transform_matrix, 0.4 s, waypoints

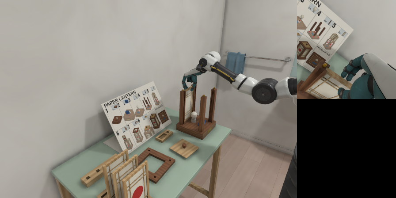R 716 -242 258, 7 1 -100, 100 2 7, 22, tips 15 28 125, 24 65 125, 6 65 125, -10 40 65, -22 40 58. Base. Camera 159 736 714, 61 -67 -43, -75 -66 -4
matrix: -0.017 0.998 0.067 0.716 1.000 0.017 0.005 -0.242 0.004 0.067 -0.998 0.258; gripper: 0.022; thumb: 0.015 0.028 0.125; index: 0.024 0.065 0.125; middle: 0.006 0.065 0.125; ring: -0.010 0.040 0.065; little: -0.022 0.040 0.058
base: 0.000 0.000 0.000

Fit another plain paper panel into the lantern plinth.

matrix: -0.017 0.998 0.067 0.716 1.000 0.017 0.005 -0.242 0.004 0.067 -0.998 0.324; thumb: 0.015 0.027 0.124; index: 0.023 0.066 0.125; middle: 0.006 0.066 0.125; ring: -0.010 0.040 0.066
